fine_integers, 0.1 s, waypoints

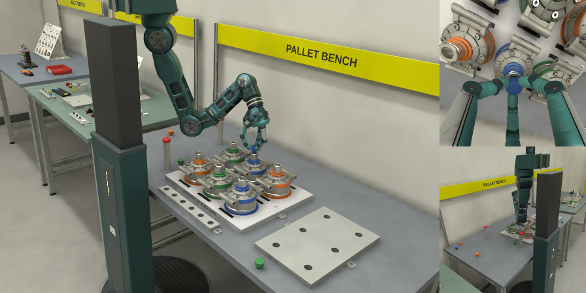R 304 -286 141, 1 0 -100, 10 99 0, 20, tips 0 -16 152, 17 10 152, -18 10 152. Base. Camera -703 -1253 764, 59 69 -41, 77 -64 2
30411,-28603,14126,1588,31321,-18,2046,0,-1560,15153,1668,963,15167,-1795,1036,15157,0,0,0

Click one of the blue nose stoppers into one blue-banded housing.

30411,-28603,12526,1640,31317,85,571,0,948,13615,-1684,-809,12714,1450,-732,12799,0,0,-4
